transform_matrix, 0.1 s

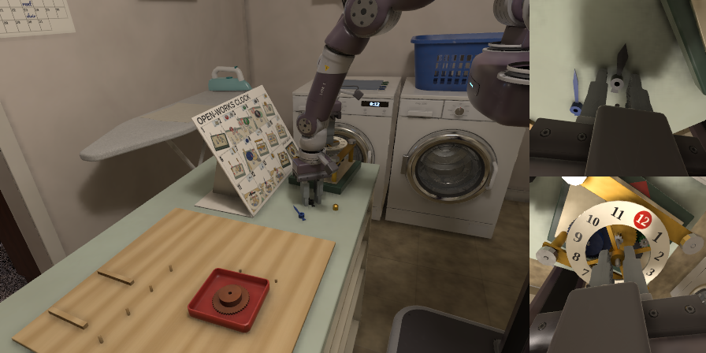R 494 -68 129, 0 0 -100, 60 -80 0, 17. L 478 115 14, 1 0 -100, -75 -66 -1, 27. Base. Camera 208 851 478, 44 -78 -44, -88 -46 -6
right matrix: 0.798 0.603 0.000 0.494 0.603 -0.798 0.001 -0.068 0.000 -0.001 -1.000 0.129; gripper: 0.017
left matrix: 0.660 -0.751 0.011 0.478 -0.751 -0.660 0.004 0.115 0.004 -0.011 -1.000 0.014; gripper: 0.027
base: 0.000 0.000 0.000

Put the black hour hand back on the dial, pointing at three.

right matrix: 0.798 0.603 0.001 0.494 0.603 -0.798 0.000 -0.067 0.001 0.000 -1.000 0.124; gripper: 0.000
left matrix: 0.660 -0.751 0.011 0.478 -0.751 -0.660 0.004 0.115 0.004 -0.011 -1.000 0.015
